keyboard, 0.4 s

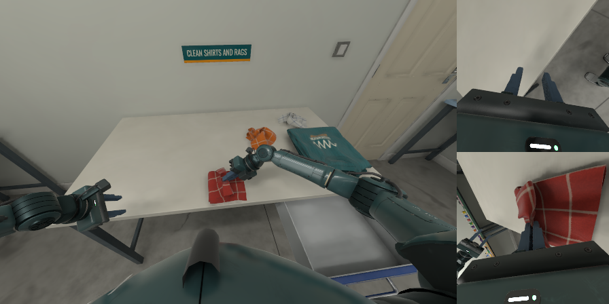R -9 525 396, -70 71 -1, 71 70 12, 3. L -371 483 254, 13 85 51, 48 40 -78, 40. Base. Head -7 43. Camera 1381, 0 68 73, 100 0 0

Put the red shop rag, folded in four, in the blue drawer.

R> d6 f6 w1 j2 x3
